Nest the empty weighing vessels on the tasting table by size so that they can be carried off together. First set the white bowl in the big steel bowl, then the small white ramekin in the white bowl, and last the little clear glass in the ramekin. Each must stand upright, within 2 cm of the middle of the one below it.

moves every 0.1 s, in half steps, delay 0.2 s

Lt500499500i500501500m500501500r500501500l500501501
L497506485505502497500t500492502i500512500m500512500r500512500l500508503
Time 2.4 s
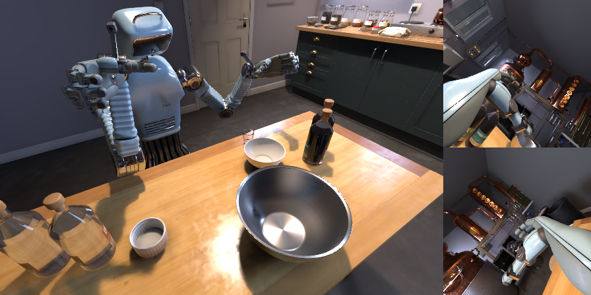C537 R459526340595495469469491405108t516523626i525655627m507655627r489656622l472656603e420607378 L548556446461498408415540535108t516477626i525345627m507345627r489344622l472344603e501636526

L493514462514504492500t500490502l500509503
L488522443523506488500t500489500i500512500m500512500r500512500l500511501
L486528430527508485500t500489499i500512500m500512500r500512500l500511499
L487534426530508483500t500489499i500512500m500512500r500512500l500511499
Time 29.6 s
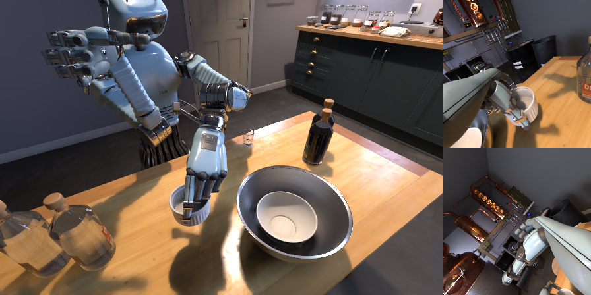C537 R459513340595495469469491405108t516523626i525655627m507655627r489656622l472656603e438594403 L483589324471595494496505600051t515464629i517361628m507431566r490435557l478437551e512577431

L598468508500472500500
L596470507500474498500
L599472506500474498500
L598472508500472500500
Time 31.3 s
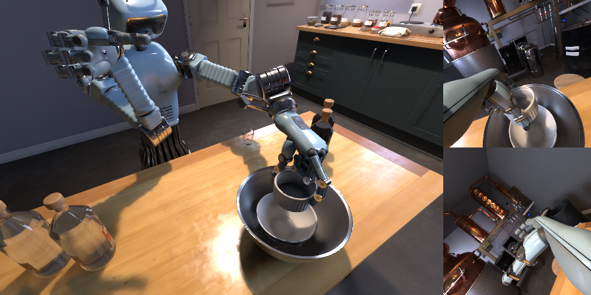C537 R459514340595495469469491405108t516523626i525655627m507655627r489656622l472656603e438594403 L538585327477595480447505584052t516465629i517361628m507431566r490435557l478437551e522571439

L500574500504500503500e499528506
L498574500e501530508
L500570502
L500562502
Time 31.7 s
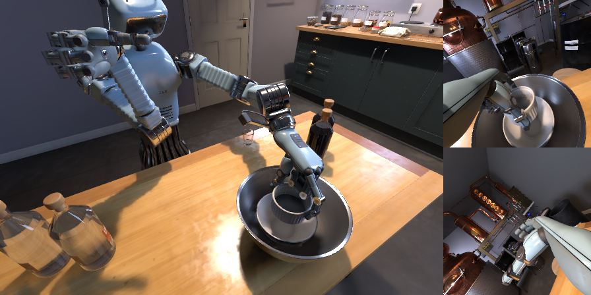C537 R459514339595495469469491405108t516523626i525655627m507655627r489656622l472656603e438594403 L538601327475596484447500585052t516465629i517361628m507431566r490435557l478437551e521577440

L500548502
R498498502 L500536502
L500524500
L500512500
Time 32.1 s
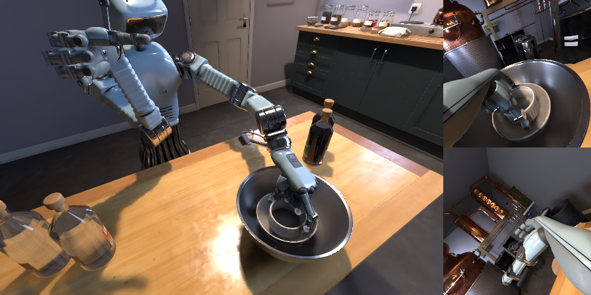C537 R459514340595495469469491405108t516523626i525655627m507655627r489656622l472656603e438594403 L538612327475596484447500585052t516465629i517361628m507431566r490435557l478437551e520582441

hold
hold
L500498500
hold
hold
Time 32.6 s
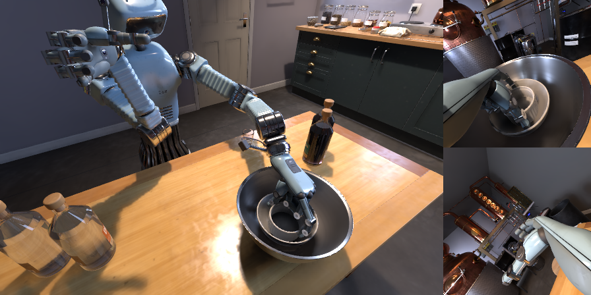C537 R459514340595495469469491405108t516523626i525655627m507655627r489656622l472656603e438594403 L538616327475596484447500584052t516465629i517361628m507431566r490435557l478437551e520584441

hold
L498500500t501484502i501524501
Lt500493501i500510501
L498502502t500501500i500499500
Lt500503498i500497500
Lt500505498i500497501r501500500l499500500
Lt500504498
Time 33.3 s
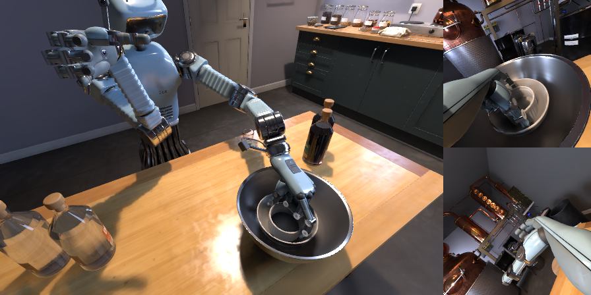C537 R459513340595495469469491405108t516523626i525655627m507655627r489656622l472656603e438594403 L538616327475596484447501585052t516464629i516359628m507431566r490435557l478437551e520584441

L500504502502500500500t500501499
Lt500506497
Lt499505498i500501500
Lt499512496
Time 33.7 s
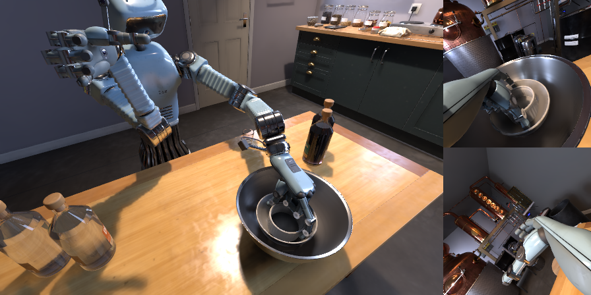C537 R459513340595495469469491405108t516523626i525655627m507655627r489656622l472656603e438594403 L538615327475596484446500584056t517466628i516356628m507431566r491435558l477437551e520584441

Lt499508497r499500500l501500500
L500506500t499510497
L500506502t499506498
L500504502i500498499
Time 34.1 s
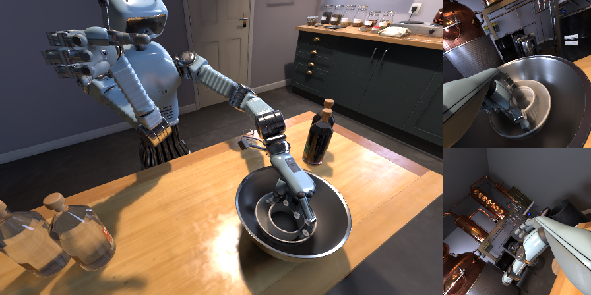C537 R459513340595495469469491405108t516523626i525655627m507655627r489656622l472656603e438594403 L538615327475596484447500584060t517471626i516357628m507431566r491435558l477437551e520584441

L500500502t499505498
L500482502i500496499
L500458502t499504498i500495499
L500428500t500502499
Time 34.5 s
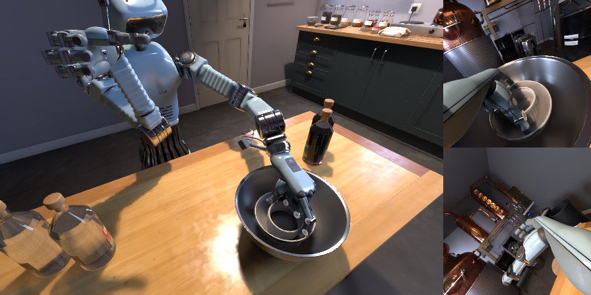C537 R459513340595495469469491405108t516523626i525655627m507655627r489656622l472656603e438594403 L538615327475596484447500585061t516473626i516359629m507431566r490435558l477437551e520583441

L500408500t500493502i500497500m500501506r501501505l500500502
L500396500i500498500m500500508l501502507
L499394504m500499508r501501509l502503507
L497412528500504500500m500499508r500500505l502501506
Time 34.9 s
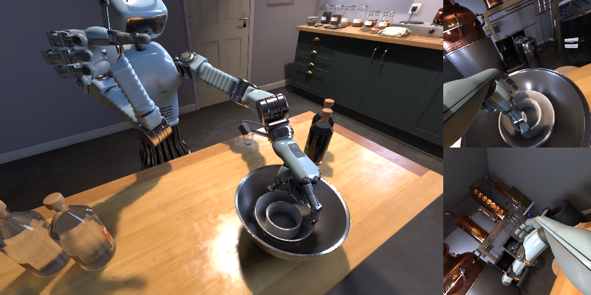C537 R459513340595495469469491405108t516523626i525655627m507655627r489656622l472656603e438594403 L538601327475596484446500584066t516475626i516354628m507432567r490435558l477437551e521577439

L493440562500508500500m500499507r500499505l500499503
L494472588498512500500r500500503l501500502e555512579
L493494602498516502500m500500503r499500503l501500502e558520596
L490506608500518502500r499500502l501500502
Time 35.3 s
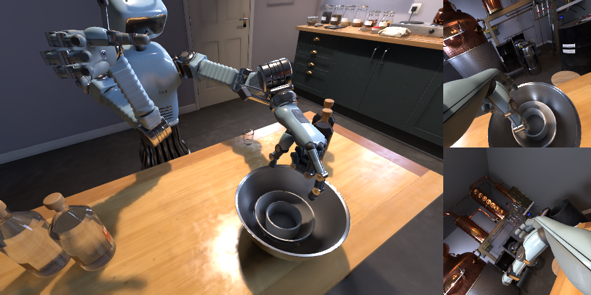C537 R459514339595495469469491405108t516523626i525655627m507655627r489656622l472656603e438594403 L537581336475596485450501586061t516470626i516353628m507431579r491436567l478439560e528570447

L490512608502518500500r499500502l501500502
L490512608500516502500
L490512608500516502500r500501502
L490514608502518502500
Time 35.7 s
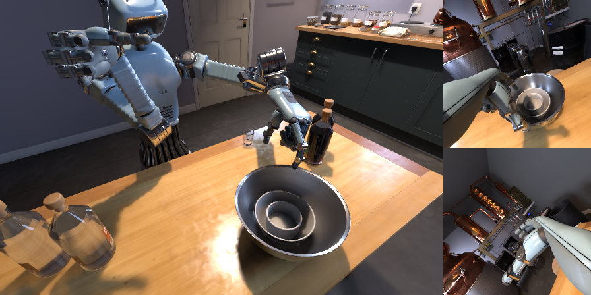C537 R459513340595495470469491405108t516523626i525655627m507655627r489656622l472656603e438594403 L536582356474596486459502591061t516470626i516353628m507431581r490436570l479439562e535574464

L490514608502518502500
L492514608500516502500
L490514608500516502500
L488514608502518500500
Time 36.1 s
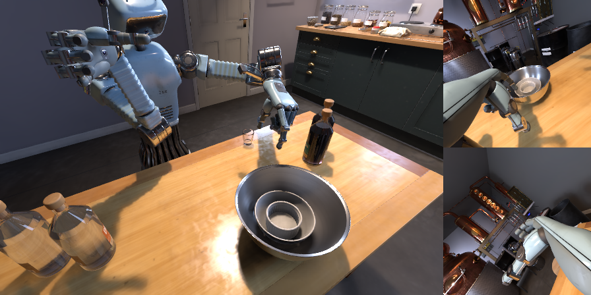C537 R459513340595495469469491405108t516523626i525655627m507655627r489656622l472656603e438594403 L533585382472595488471503596061t516470626i516353628m507431581r491437572l479440563e539575496

L488512608502518500500
L490516608500516502500
L491522606500516502500
L492532600502516500500
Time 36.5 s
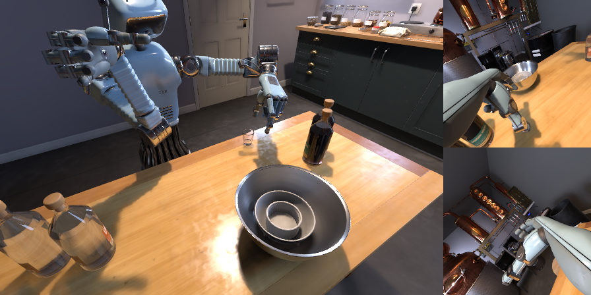C537 R459513340595495469469491405108t516523626i525655627m507655627r489656622l472656603e438594403 L531587403471595490481504598061t516470626i516353628m507431581r491437572l479440563e536575513

L491542592502514500500
L494552568502510502500
L495554538502506502500
L499538516502504500500
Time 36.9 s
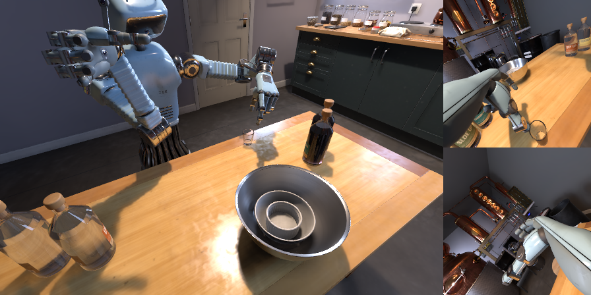C537 R459513340595495469469491405108t516523626i525655627m507655627r489656622l472656603e438594403 L530593425470595492492506600061t516470626i516353628m507431581r491437572l479440563e526588529

hold
L500502502
hold
L498502500t500500501i500503500
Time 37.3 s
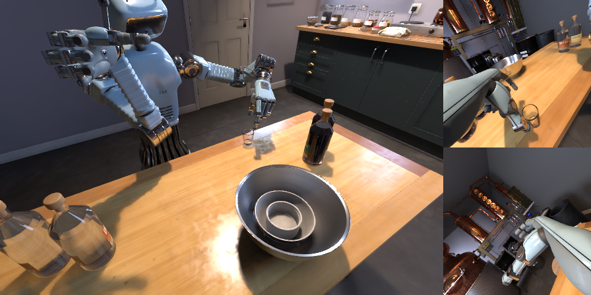C537 R459513340595495469469491405108t516523626i525655627m507655627r489656622l472656603e438594403 L529601430470595493495505600061t516470626i516353628m507431581r491437572l479440563e522594533

L496512499t500495503i500511500
L492526499t501489501i500511500
L488538498t501488500i500511500
L486544499t500491499i500504500
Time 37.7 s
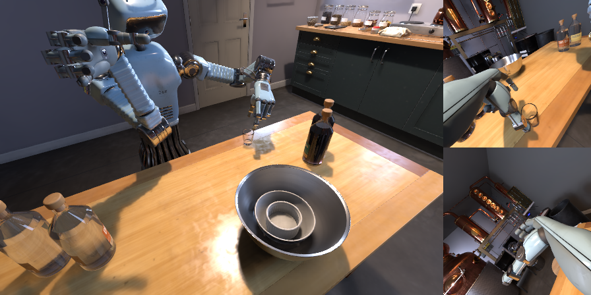C537 R459513340595495469469491405108t516523626i525655627m507655627r489656622l472656603e438594403 L529603430470595494495505600055t516468628i516360628m507431581r491437572l479440563e522595533

L488542500i500503500
L490536500
L490528498t500496500
L492522499t500499500i500503500m500500499r500500499l501500499
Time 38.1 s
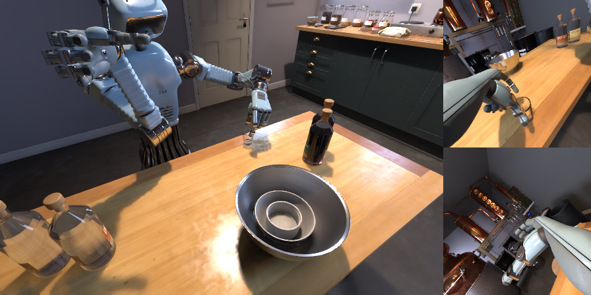C537 R459513340595495469469491405108t516523626i525655627m507655627r489656622l472656603e438594403 L526612429470595494495505600042t516458628i516367628m507431582r491437572l479440563e518599534

L496512499t500498500i500501500m501500500r500499500l501500500
Li500502500m500500499r500500499
Li500499500m500501500r500500501
Lm500501500
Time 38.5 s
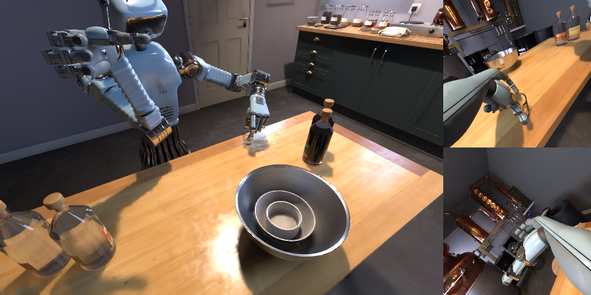C537 R459513340595495469469491405108t516523626i525655627m507655627r489656622l472656603e438594403 L525616429470595494495505600039t517455628i517369628m507431581r491437571l479440562e516602535

Lt500497500i500503500
Lt500495500i500504500
Li500504500
Lt499495500i499505500
Lt499495500i500505500
Lt499495500i500505500
Lt499495500i500505500
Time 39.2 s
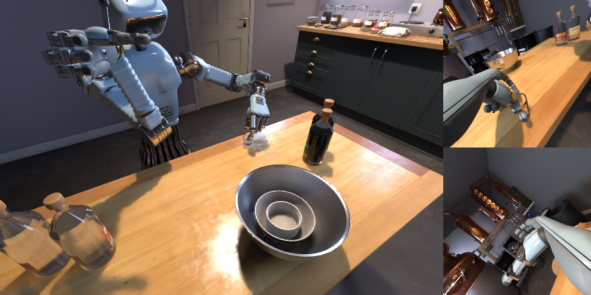C537 R459513340595495469469491405108t516523626i525655627m507655627r489656622l472656603e438594403 L525616429470595494495505600032t517451628i516373628m507431582r491437572l480440563e516602535

Lt499495500i500505500
Li500505500
Lt499500500i500501500r500500499
Lt500496500i501506499m500501497r500500497l501500498
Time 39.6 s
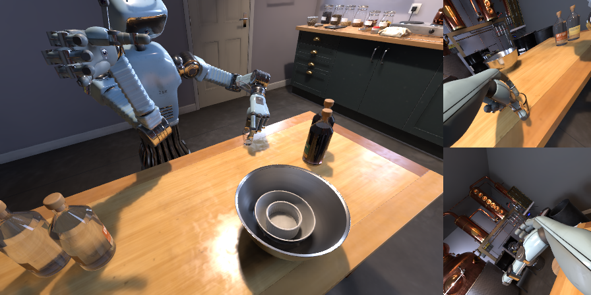C537 R459513340595495469469491405108t516523626i525655627m507655627r489656622l472656603e438594403 L525616429470595494495505600025t517446628i516380628m507431582r491437572l480440563e516602535

Lt500492500i501510499m500501496r500501496l501500496
Lt500490500i501512499m500501496r500501496
Lt500489500i501512499m500501496r499500496l501500496
Li501512499m500501496r499500496l501500497
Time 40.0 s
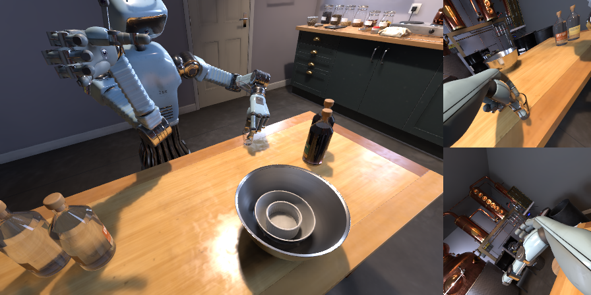C537 R459513340595495469469491405108t516523626i525655627m507655627r489656622l472656603e438594403 L525616429470595494495505600023t517446628i516382627m507430580r491438569l480440560e516602535

Lr499500496l501500497
Lm501501496r500500496l500500497
hold
L498482500i502513498r500500496l500500497
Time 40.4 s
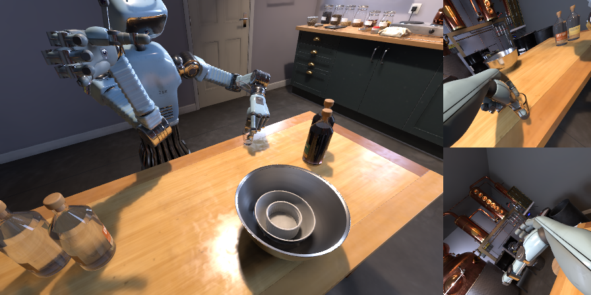C537 R459513340595495469469491405108t516523626i525655627m507655627r489656622l472656603e438594403 L525616429470595494495505600021t517444628i516382627m507430579r491438565l479439556e516602535

L498458498
L500434488500498500500m500501496r499499497l500499497
L503418474500496502500
L506418454500492500500
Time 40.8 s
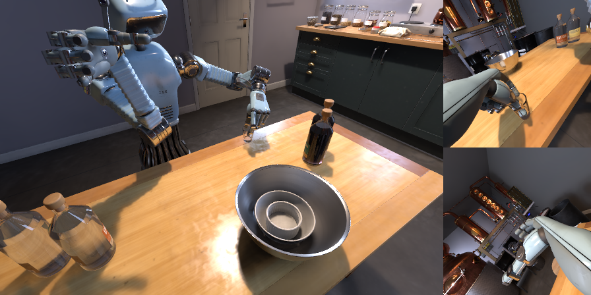C537 R459513340595495469469491405108t516523626i525655627m507655627r489656622l472656603e438594403 L525610429470595494495505600021t517444629i517382627m507430579r491439560l479439553e518600535

L508424434500486500500m501501496r500498499l501499499
L509438420500484500500
L510450410498482500500e543442433
L511462404498480500500m500501496r499498499e537444430
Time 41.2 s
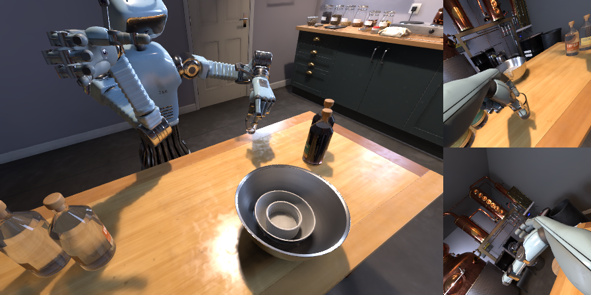C537 R459513340595495469469491405108t516523626i525655627m507655627r489656622l472656603e438594403 L526593417470595492487504599021t517444629i517382627m507431578r491437559l478438551e528588526

L510470402498480500500e531452420
L510474400496480499500
L512474401496478499500
L512476401498478500500
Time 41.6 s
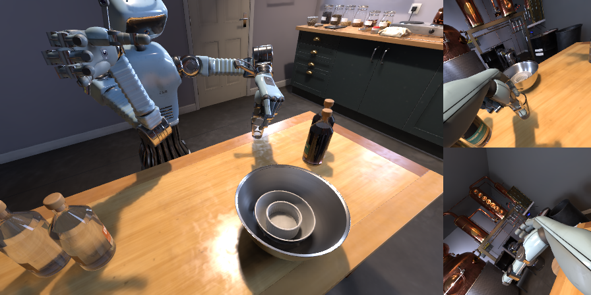C537 R459513340595495469469491405108t516523626i525655627m507655627r489656622l472656603e438594403 L529586396471595488473504596021t517444629i517382627m506431577r490435558l478437551e537575510

L509474398498480500500t499491499i501513499m501501496
L507474398498480498500
L509476398498480498500
L509476398498480498500
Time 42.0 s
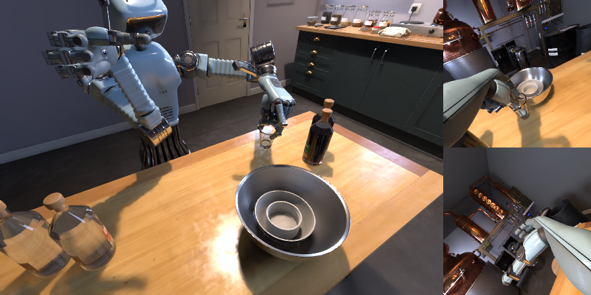C537 R459514340595495469469491405108t516523626i525655627m507655627r489656622l472656603e438594403 L532580374473595484459504591021t517444628i517382628m507431576r490435558l478437551e540573487

L509476398498480498500
L507480398496480497500
L507484398498480498500
L507496398498480500500
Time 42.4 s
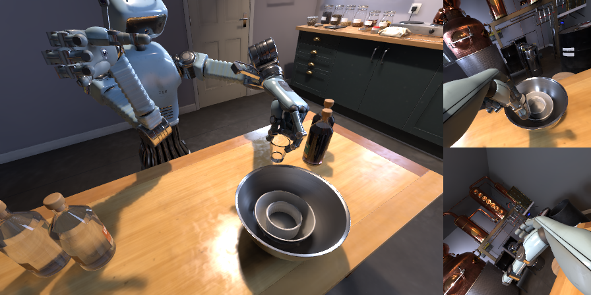C537 R459513340595495469469491405108t516523626i525655627m507655627r489656622l472656603e438594403 L535574352476595480446504584021t517444628i516381628m507431576r490435558l478437551e535570462

L505508403498480498500
L503528429498484498500
L501542460
L499536484498496498500
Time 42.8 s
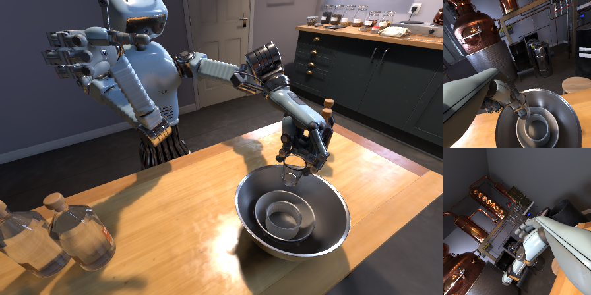C537 R459514339595495469469491405108t516523626i525655627m507655627r489656622l472656603e438594403 L538575329479595476433504575021t517444628i516381628m507431576r490435558l478437551e522565438

hold
L496502499
hold
L500502500
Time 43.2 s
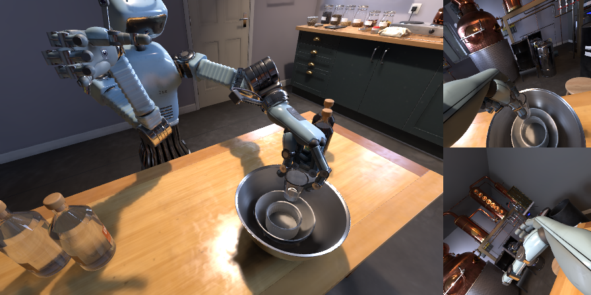C537 R459513340595495469469491405108t516523626i525655627m507655627r489656622l472656603e438594403 L538580327480595475432505573021t517444628i516381628m507431576r490435558l478437551e521567437

L500518500
L500540500
L500560500
L498572500
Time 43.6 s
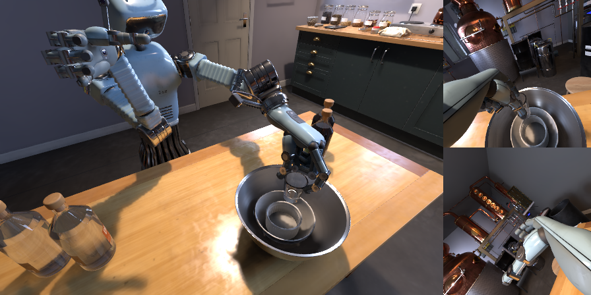C537 R459513340595495469469491405108t516523626i525655627m507655627r489656622l472656603e438594403 L538583327481595475432505573021t517444628i516381628m507431576r490435558l478437551e521568438

L498574500
L498570502e502532513
L500560502
L500550502
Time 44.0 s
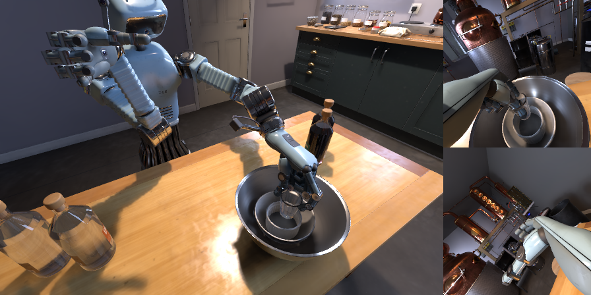C537 R459514339595495469469491405108t516523626i525655627m507655627r489656622l472656603e438594403 L538599327480595476432505573021t517444628i516381628m507431576r490435558l478437551e521577440

L498538500
L500526500
L500514502
hold
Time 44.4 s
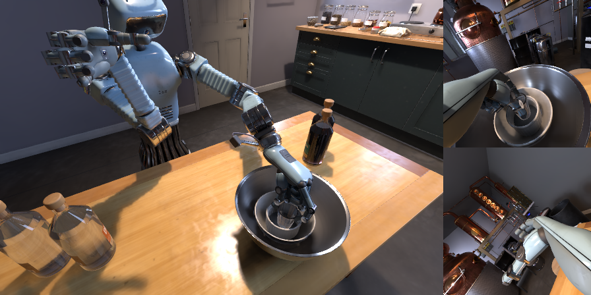C537 R459514339595495469469491405108t516523626i525655627m507655627r489656622l472656603e438594403 L538609327480595475432505573021t517444628i516381628m507431576r490435558l478437551e520583441

hold
L500500500500500500500
hold
hold
hold
L500498500
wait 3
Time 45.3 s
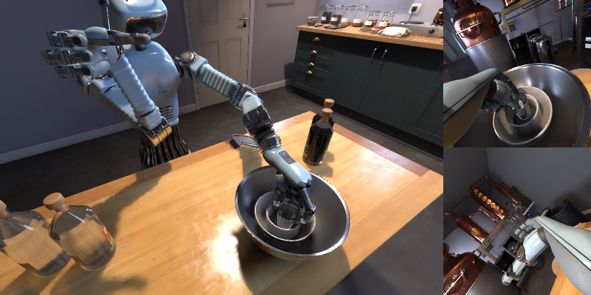C537 R459513340595495469469491405108t516523626i525655627m507655627r489656622l472656603e438594403 L538609327481595475432505573021t517444628i516381628m507431576r490435558l478437551e520583442

hold
Lt499495499i501508499m500501498r501500500l499500500
Lt500499500i500501500m500500499
Lt500502500i500498500m500501500
Lt500504500i500496500m500501500
Lt500504500i500496500
Lm500500499
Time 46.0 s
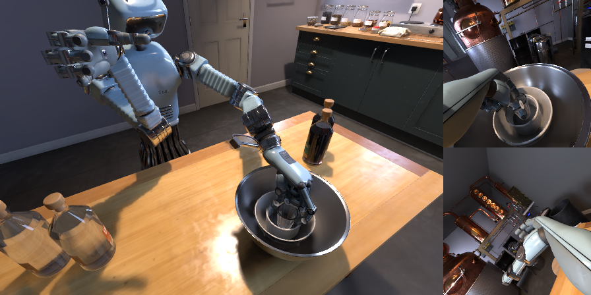C537 R459513340595495469469491405108t516523626i525655627m507655627r489656622l472656603e438594403 L538609327481595475432505573024t518446628i516379628m506431577r491435558l477437551e520583442

hold
hold
L500492502
L500476502
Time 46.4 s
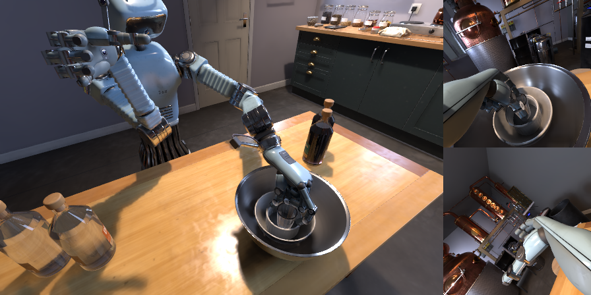C537 R459513340595495469469491405108t516523626i525655627m507655627r489656622l472656603e438594403 L538609327481595475432505573029t518449628i516376628m506431577r491435558l477437551e520583441

L500454502t499499500i500497500m501500501r500502503l501502503
L499434504m501500502r500502509l501501504
L497422516500500498500t498499500m501500503r500500507l501501507
L492420535499500494500t498500500r500500504l501500503
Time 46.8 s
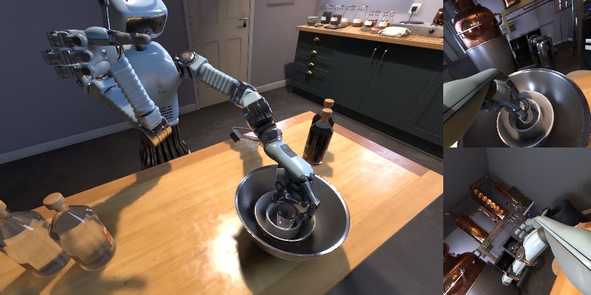C537 R459513340595495469469491405108t516523626i525655627m507655627r489656622l472656603e438594403 L538603327480595475432505573029t518449628i516375628m507431578r491437559l478438553e521581441

L488430555498500491500m500500502r499500503l502502505
L487446573496500489500m500500502r499500503l502501504
L485456583496500489500m500500502e541492564
L482460586498500487500r500500503l501500502
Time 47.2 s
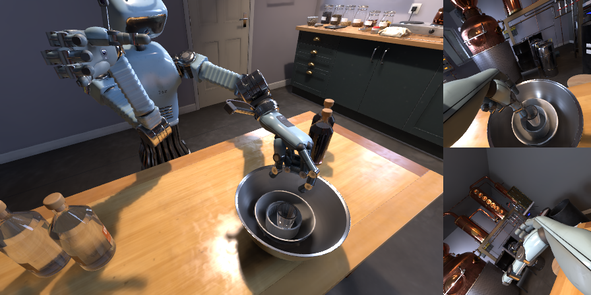C537 R459513340595495469469491405108t516523626i525655627m507655627r489656622l472656603e438594403 L536586336486595473432510573030t518449628i516373628m507431579r491437567l479440559e525575445

L483462584498500487500r500500503l501499502
L483466580498500489500
L487470573498500489500
L489474561499500492500
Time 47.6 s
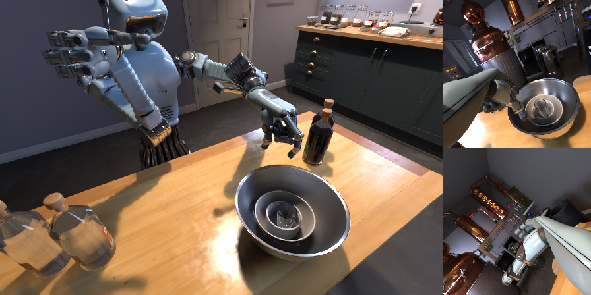C537 R459513340595495469469491405108t516523626i525655627m507655627r489656622l472656603e438594403 L533578354495595470433519572030t517449628i516373628m507431580r491437571l480440562e533574459

L490482541499500496500
L495492517500500498500
L499500504
hold
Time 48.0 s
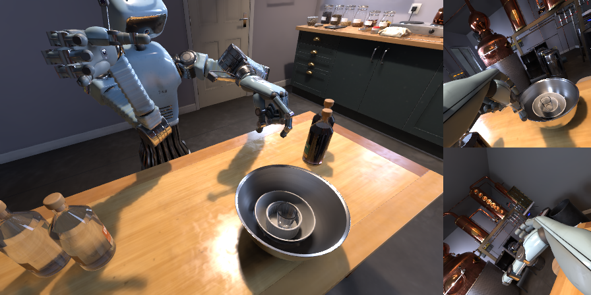C537 R459513340595495469469491405108t516523626i525655627m507655627r489656622l472656603e438594403 L531573365501595468434525571030t517449628i516373628m507431581r491437571l480439563e537572469

hold
hold
hold
hold
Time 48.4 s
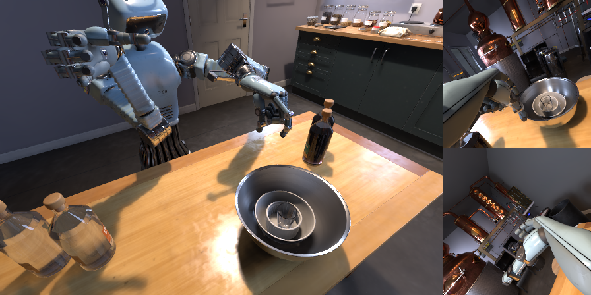C537 R459513340595495469469491405108t516523626i525655627m507655627r489656622l472656603e438594403 L531573365501595469434524572030t517449628i516373628m507431581r491437571l480439563e537572469

hold
hold
hold
hold
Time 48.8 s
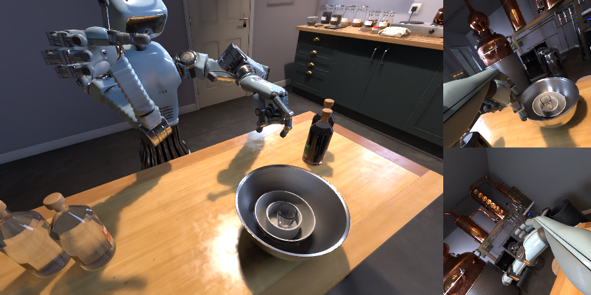C537 R459513340595495469469491405108t516523626i525655627m507655627r489656622l472656603e438594403 L531573365500595469434524572030t517449628i516373628m507431581r491437571l480439563e537572469

done
